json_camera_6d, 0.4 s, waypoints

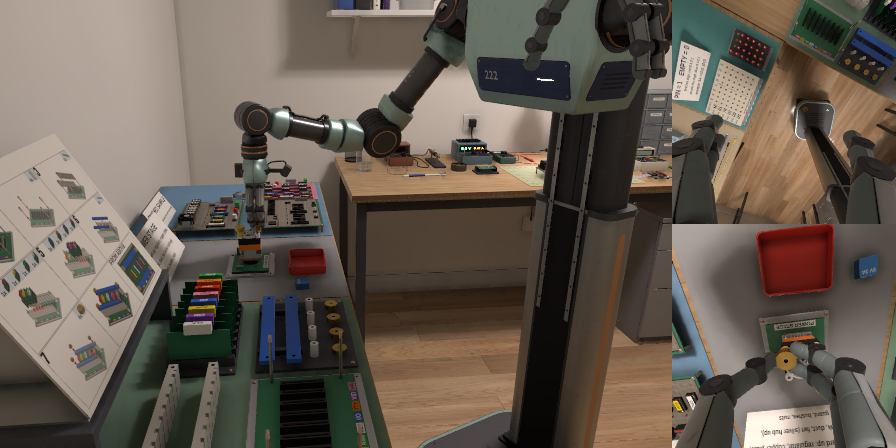R -183 -12 1298, 0 95 33, 3 33 -95, 12, tips 0 -15 145, 12 15 146, -12 14 146. L 271 -178 600, 1 94 33, -48 -29 83, 126, tips 0 75 145, 12 -74 147, -12 -74 147. Base. Camera 526, 0 -94 -33
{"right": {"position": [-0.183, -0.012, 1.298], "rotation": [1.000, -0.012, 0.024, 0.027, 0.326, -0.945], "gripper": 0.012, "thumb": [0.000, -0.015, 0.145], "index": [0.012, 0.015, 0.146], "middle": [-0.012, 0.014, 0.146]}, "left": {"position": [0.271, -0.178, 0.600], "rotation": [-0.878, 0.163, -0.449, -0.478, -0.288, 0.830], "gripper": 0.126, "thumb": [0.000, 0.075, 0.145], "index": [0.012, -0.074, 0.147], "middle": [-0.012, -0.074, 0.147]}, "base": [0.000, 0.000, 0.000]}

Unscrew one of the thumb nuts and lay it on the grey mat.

{"right": {"position": [-0.184, -0.012, 1.297], "rotation": [0.589, -0.268, 0.763, 0.808, 0.186, -0.558], "gripper": 0.000, "thumb": [0.000, -0.006, 0.141], "index": [0.012, 0.007, 0.143], "middle": [-0.012, 0.007, 0.144]}, "left": {"position": [0.271, -0.178, 0.600], "rotation": [-0.878, 0.162, -0.450, -0.478, -0.288, 0.830], "gripper": 0.126, "thumb": [0.000, 0.075, 0.145], "index": [0.012, -0.074, 0.147], "middle": [-0.012, -0.074, 0.147]}, "base": [0.000, 0.000, 0.000]}
